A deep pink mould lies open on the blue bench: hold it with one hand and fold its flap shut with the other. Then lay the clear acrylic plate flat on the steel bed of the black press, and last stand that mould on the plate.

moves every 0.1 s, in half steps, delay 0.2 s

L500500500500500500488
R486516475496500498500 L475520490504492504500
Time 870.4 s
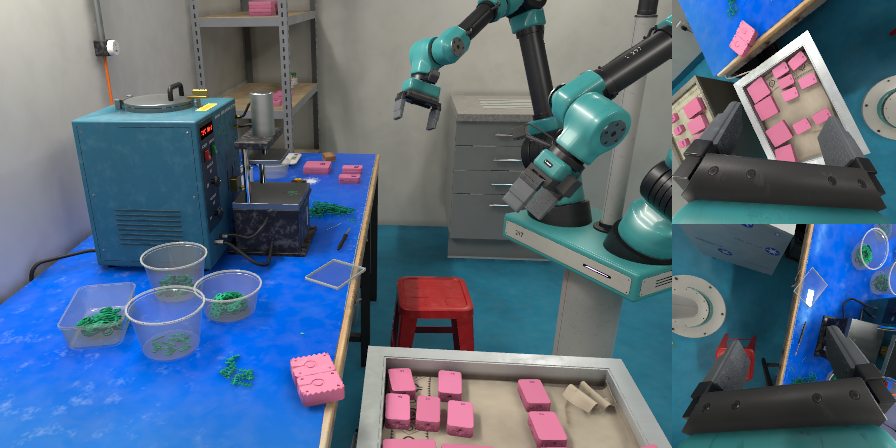C521 R553584646479587456409466477094 L586595505443582505564540566094

R464542436489502493500 L438550472513482511477
R450560411485504489500 L413570462519476515500
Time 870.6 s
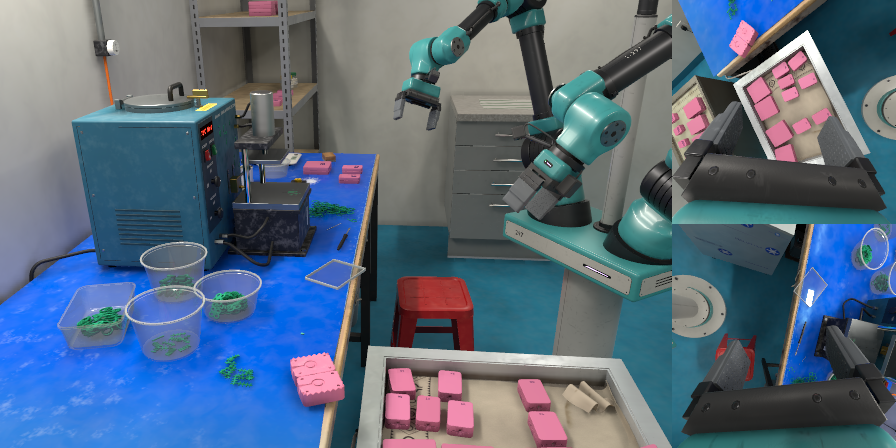C521 R552585644479586454409466478094 L584596504442581505562540568084

R448560409483504491500 L411570460519474517483
R446560409481502491500 L407572458517474517500
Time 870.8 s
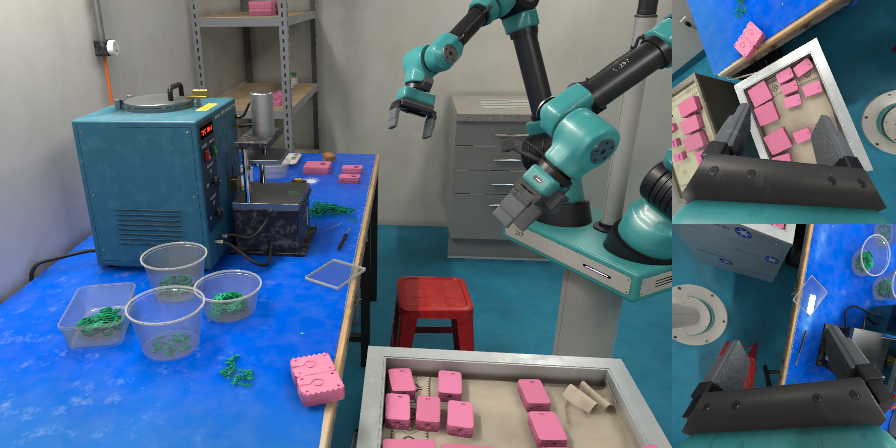C521 R545593632482584449407469482094 L572606499436577505551537578066

R448560409481502491500 L409572458517474517485
R446560407483504491500 L407574458519472517500
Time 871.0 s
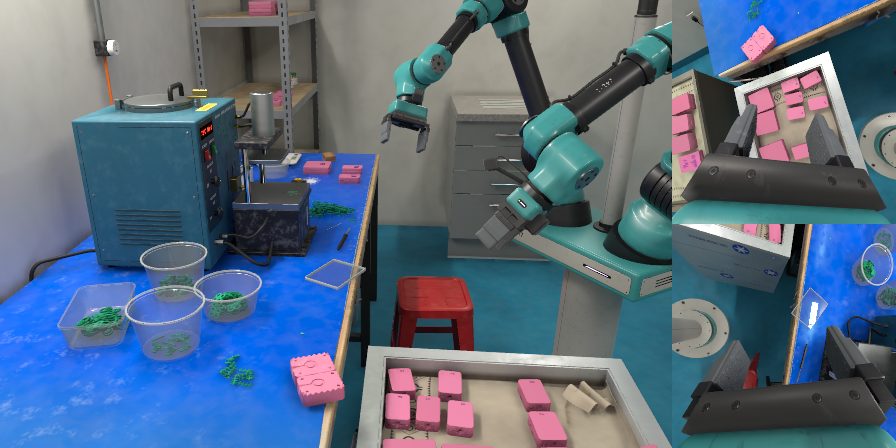C521 R541598625484582445406471484094 L565612496432573504543536583058

R448558409483504491500 L411572458519472517486
R448560407481504491500 L409572458517474517500
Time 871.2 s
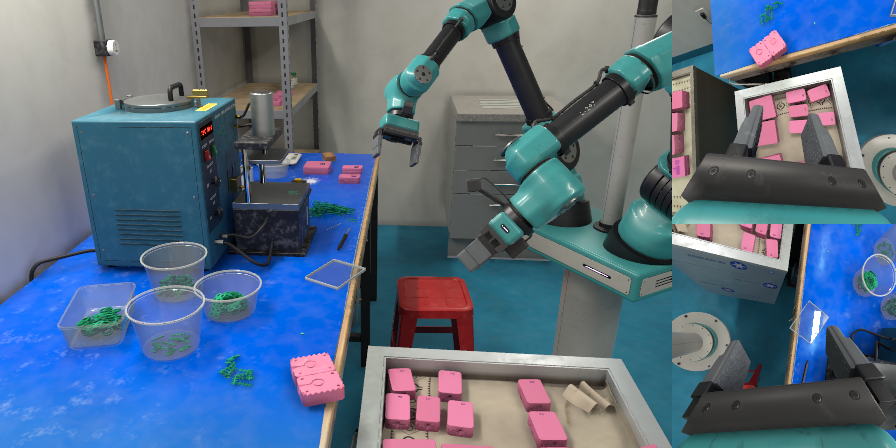C521 R535605614486579440405473487094 L555620491427569501532531589047

R445562405481504489500 L407572456517472517486
R448558407483502491500 L409570458519474517500
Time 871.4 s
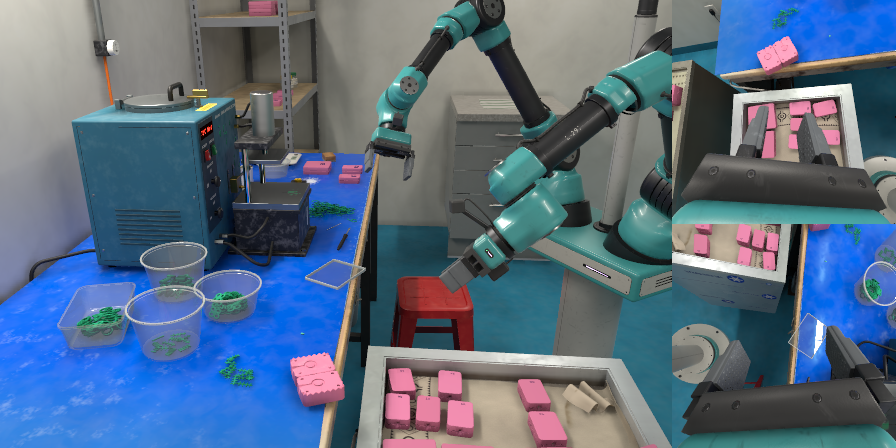C521 R528613602488574434403477491094 L542630485423563497518526595031

R448558409483502491500 L411570458519474517485
R446560407481504491500 L409572456519472517500
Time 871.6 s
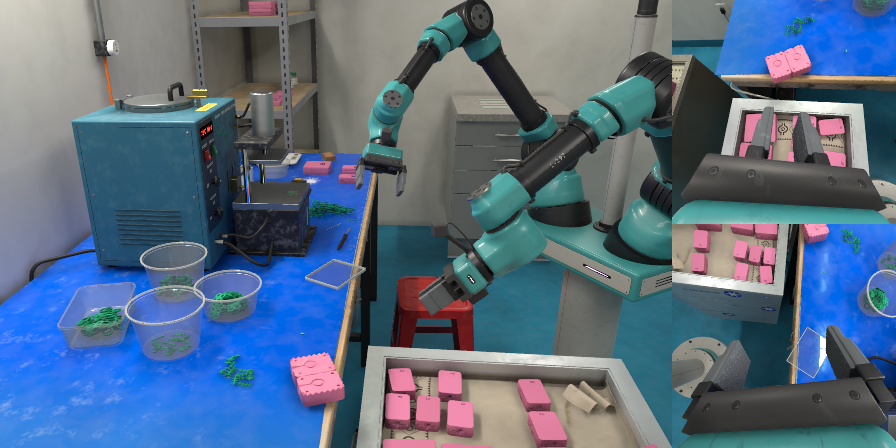C521 R523618594490572431403479492094 L535636482420560495510521597024

R446558409481504491500 L409568458517474517485
R446560407481504491500 L409572456517474519500
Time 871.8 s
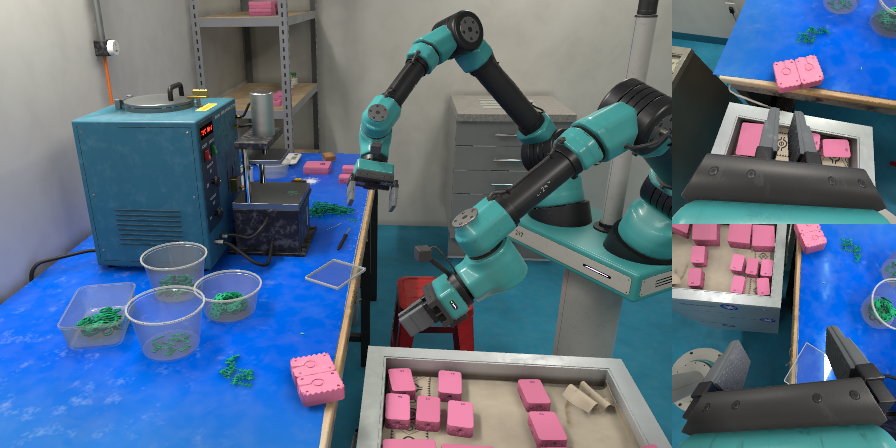C521 R518625584491567427402482495094 L525644477417556491498514599012

R446558409481502491500 L409570456519472519500
R446560407481502489500 L432554467515480513500
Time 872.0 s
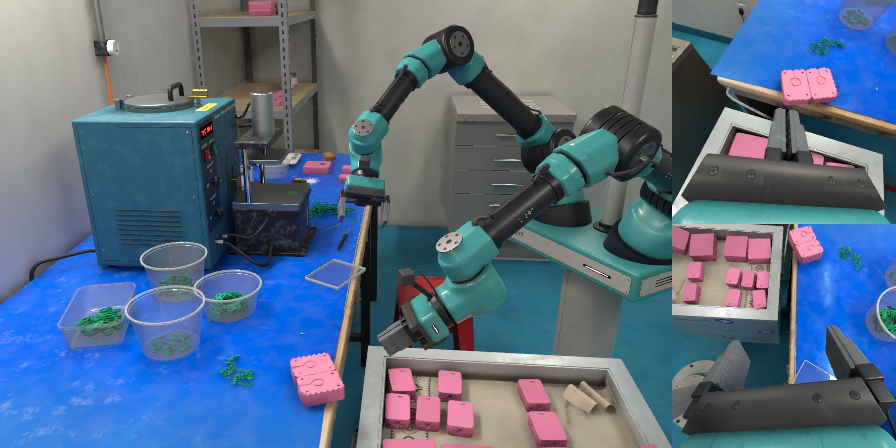C521 R510633572493562421401486498094 L513654471415550484485505599000

R446558407481504489500 L469522486
R446556407483504491500
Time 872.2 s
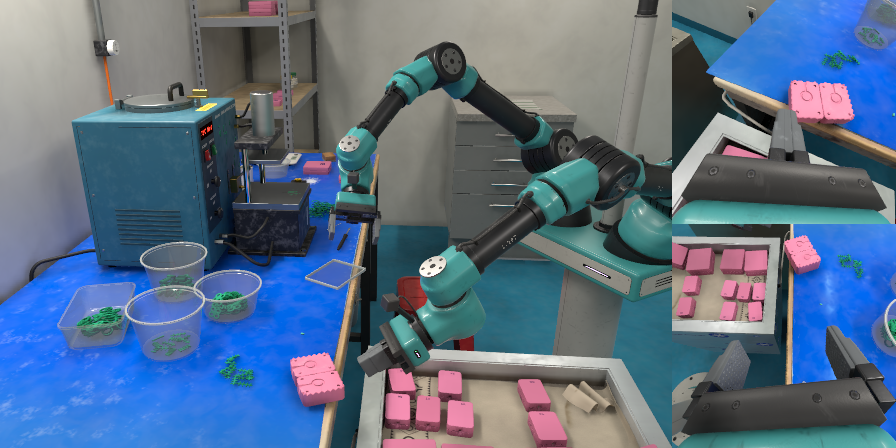C521 R504640562495556418400491499094 L507659468414548482479500598000

R446558407483504491500 L498496500500498502500
R448556409481504491500
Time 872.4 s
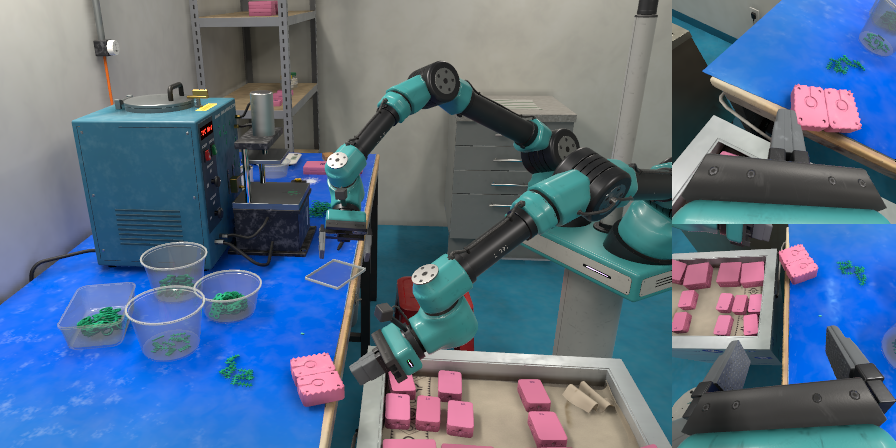C521 R500645554496553415400493501094 L507659468414547481479500598000

R450554415481504491500
R461542434488504495500
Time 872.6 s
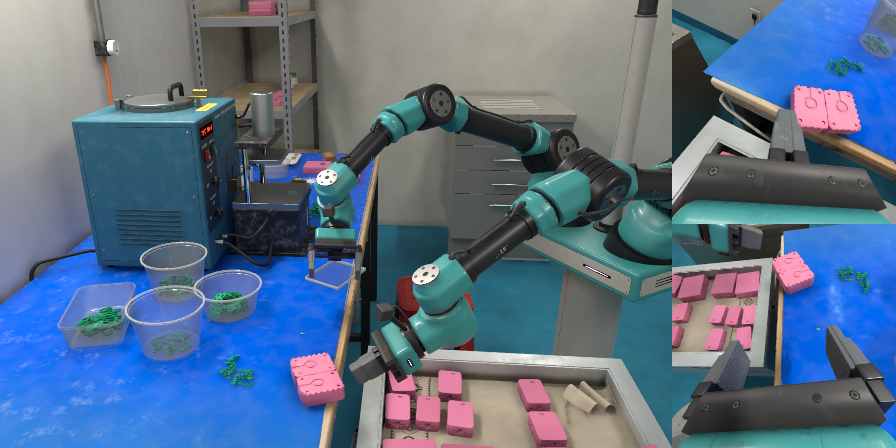C521 R494651544496547412400497503094 L507659468414547481478500598000

R480522465494502498500
hold
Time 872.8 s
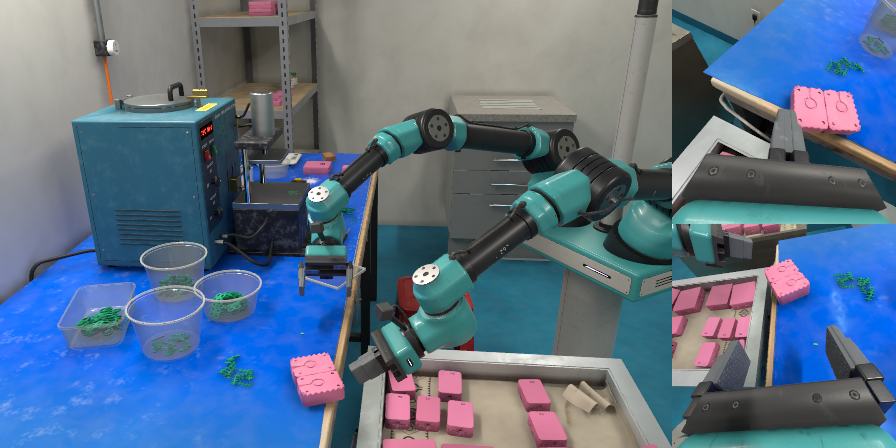C521 R490657536497543410400500504094 L507659468414547481478500598000

hold
hold
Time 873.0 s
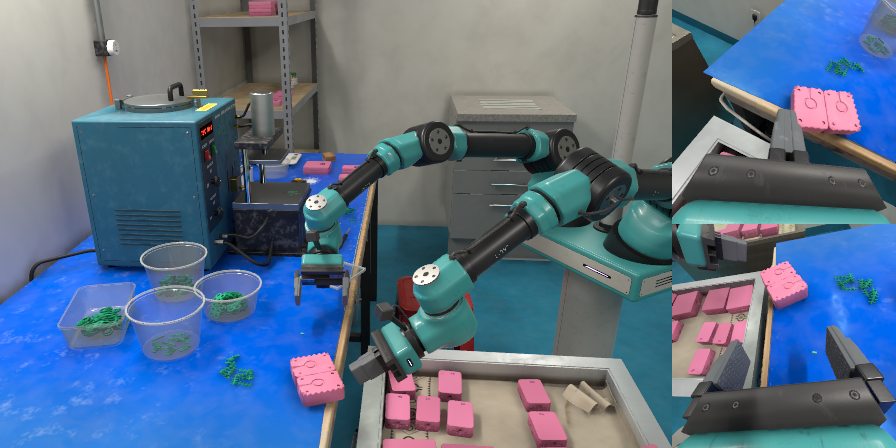C521 R489657535496542410400500504094 L507659468414547481478500598000

R500498498 L476520494
R500500496 L451538487
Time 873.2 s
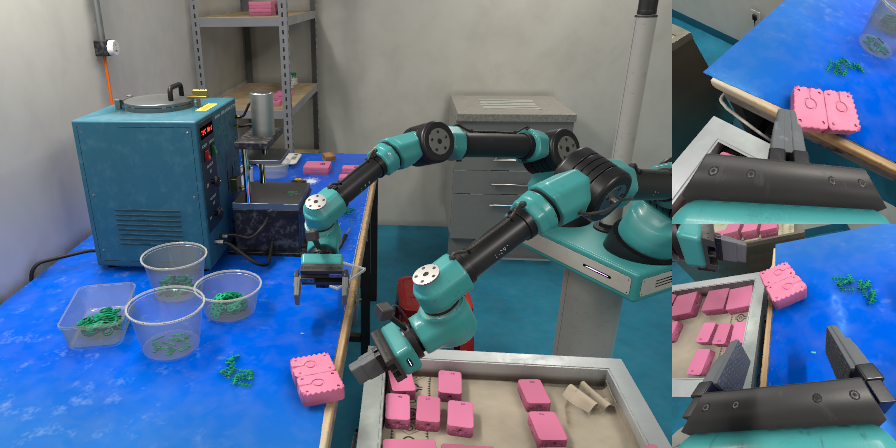C521 R489657535496542410400500504094 L506659467414547481478500598000

L441548488
R502500498 L443544486
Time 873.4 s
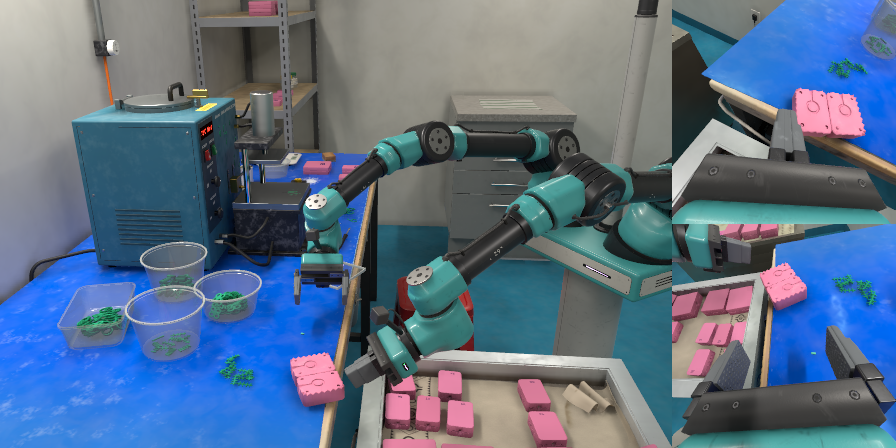C521 R489657535496542410400500504094 L500664466414547481479499598000

R502500498 L450540497
R502500496 L455530511498502500500
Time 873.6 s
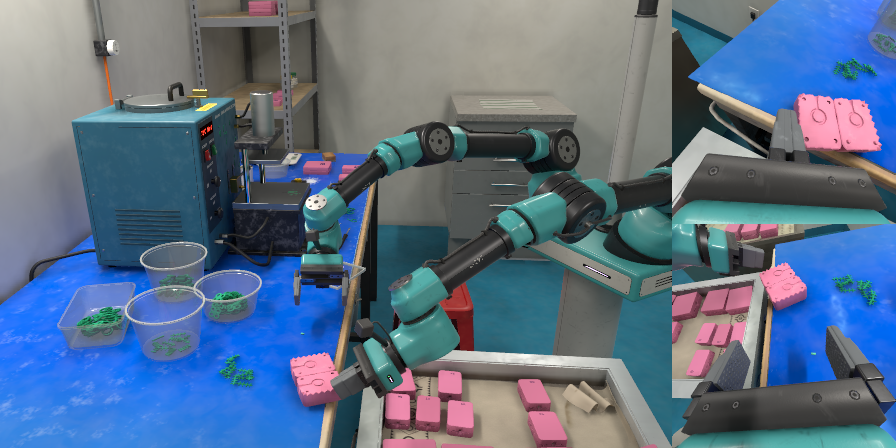C521 R489657535496542410400500504094 L495667465414547481479499598000

R502500496 L468516530498508500500
L479506548500516500500
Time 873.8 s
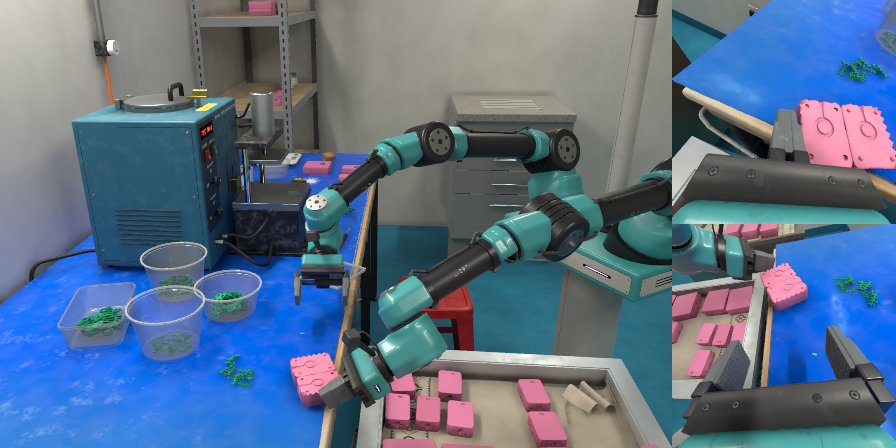C521 R489657534496542410400500504094 L490671466414547482479500598000

R502502498 L484498555500520502500
R502502498 L484502559500524500500
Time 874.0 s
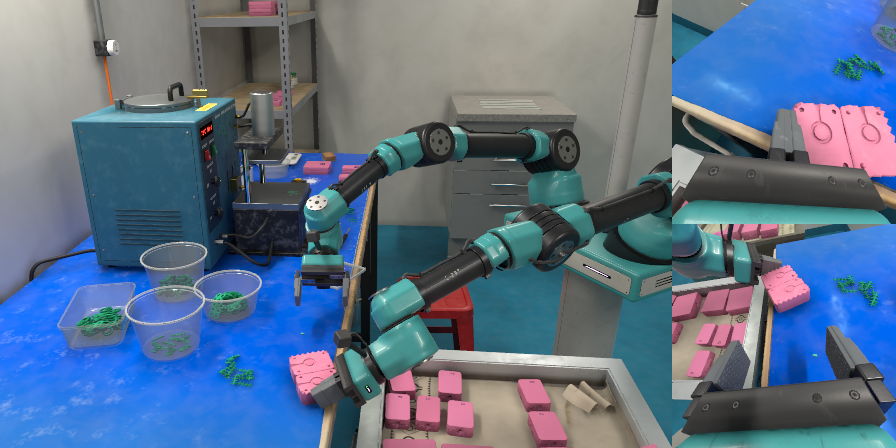C521 R489657534496542410400500504094 L488671470413547487485500599000

R502500496 L488500557500524500500
R502500498 L490502559500524500500
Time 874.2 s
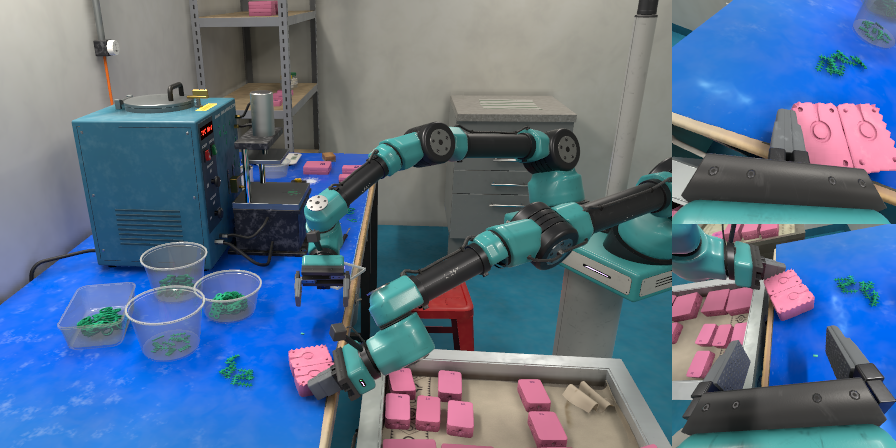C521 R489657533496542410400500504094 L486671477412547494493500600000

L492502557500522500500
L494502559500520500500
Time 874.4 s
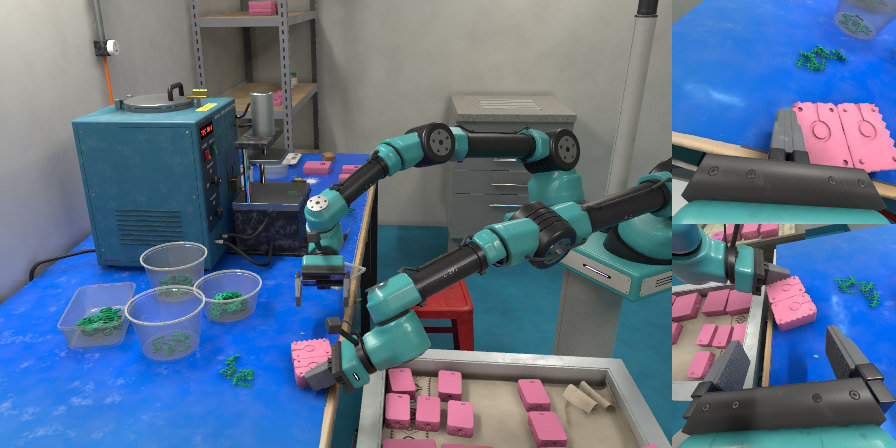C521 R490657533496542410400500504094 L485671483412547502502500600000

L496500556500518500500
L498498552500518500500
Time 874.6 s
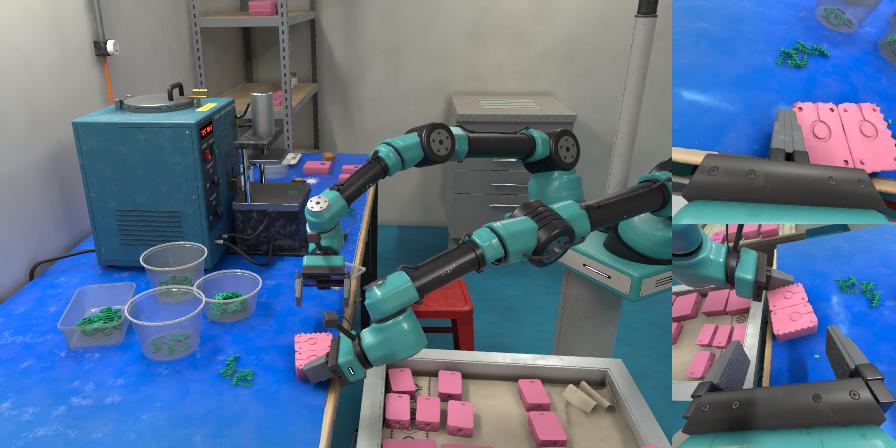C521 R490657533496542410400500504094 L484671491412547510511500599000

L498500534500512500500
hold
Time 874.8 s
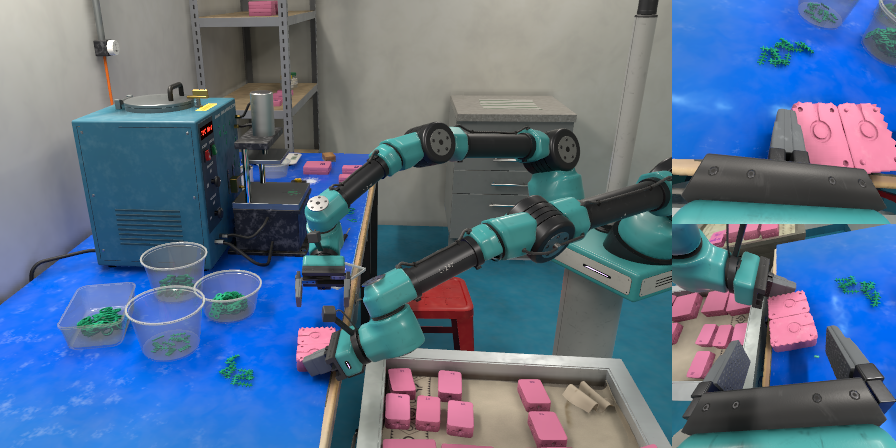C521 R490657533496542410400500504094 L484671495413547514516500599000

hold
hold
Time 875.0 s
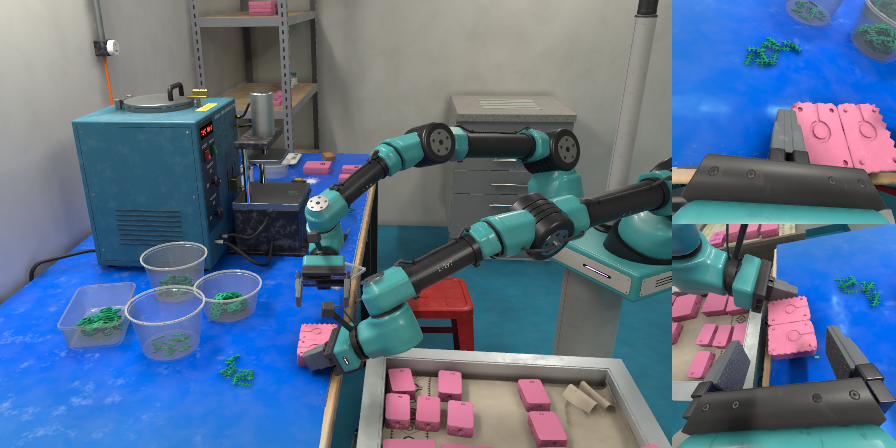C521 R490657533496542410400500504094 L484671497413547516518500598000

R492516503 L506500496500498500500
R486532501500502500500 L512500493500496502500
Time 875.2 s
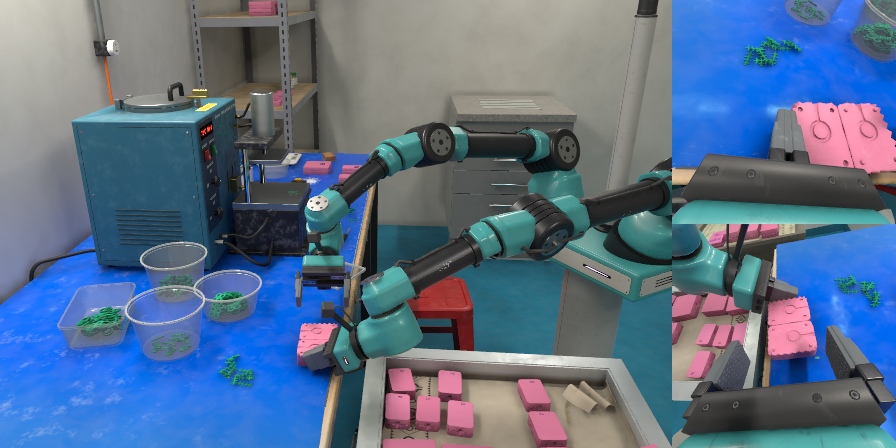C521 R490657533496542410400500504094 L484671497413547516518500598000

R487544489 L513498491500494504500
R494544472 L513498491502494504500
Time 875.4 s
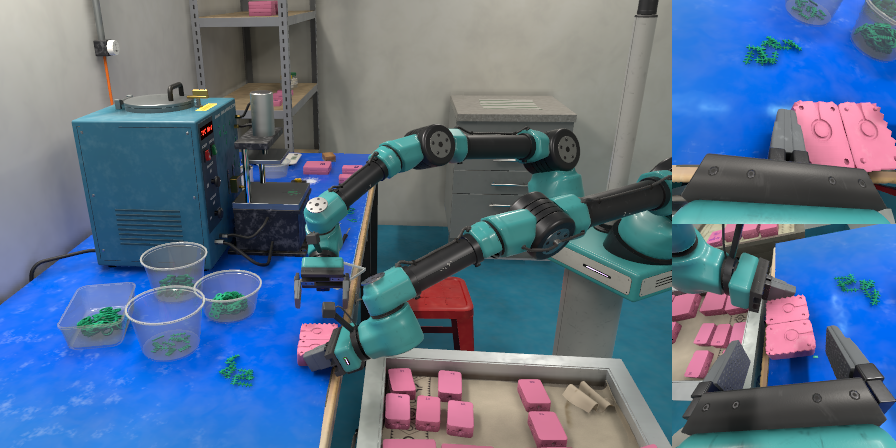C521 R488661534496543410400500505094 L485672496413546515517500599000

R500542464 L515500491502494502500
R500532464 L515498491500494502500
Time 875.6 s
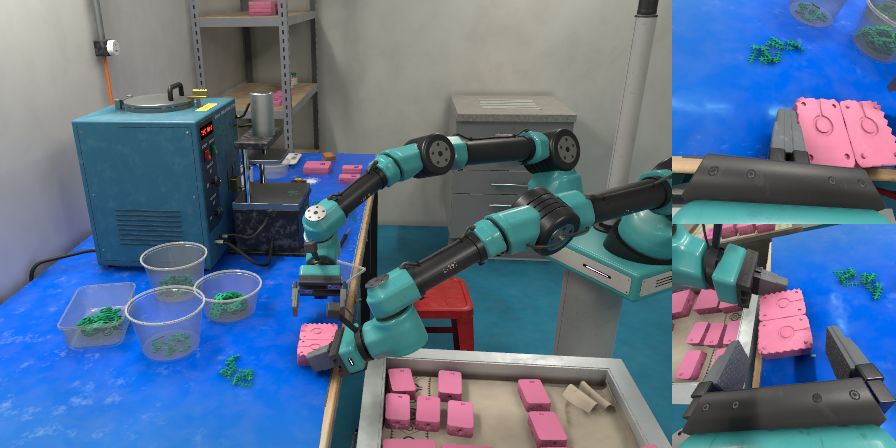C521 R487666531496543410400500505094 L486671495411545513514500599000

R498522468
R498516472
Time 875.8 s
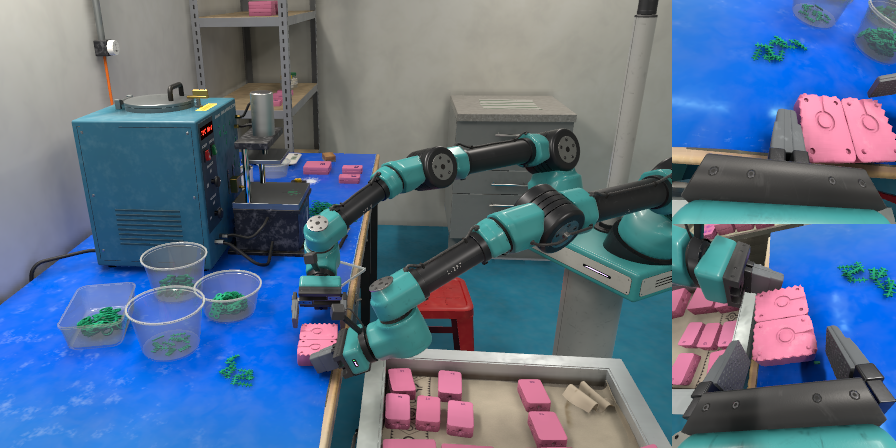C521 R487670526496543410400500505094 L488671494411544510512500599000

R499508482 L500500500
hold
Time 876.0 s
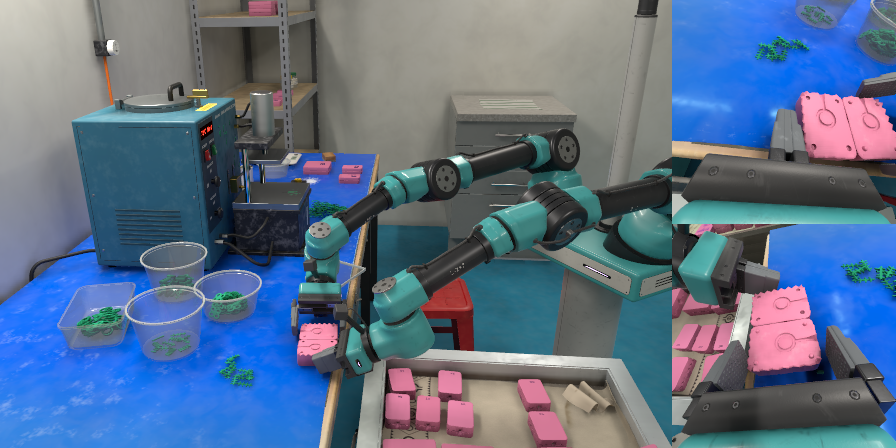C521 R487672523496543410400500505094 L488671494411544511512500599000

hold
R500500500500500500496
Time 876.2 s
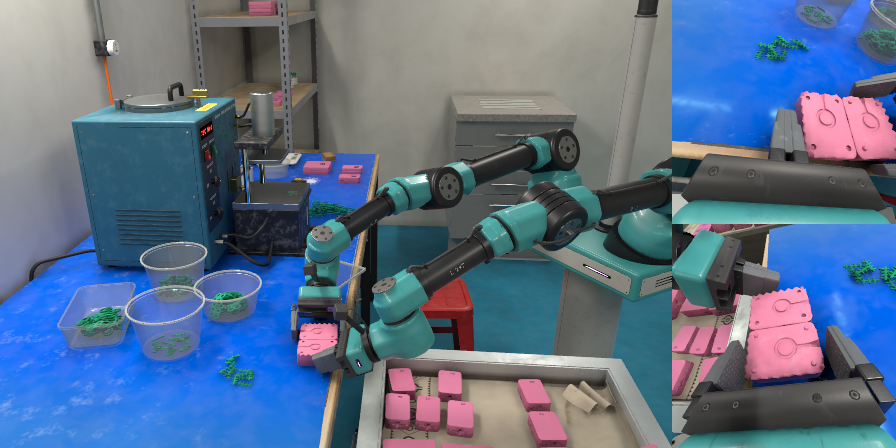C521 R487672523495542410400500505094 L488671494411544511512500599000

hold
R500500500500500500496
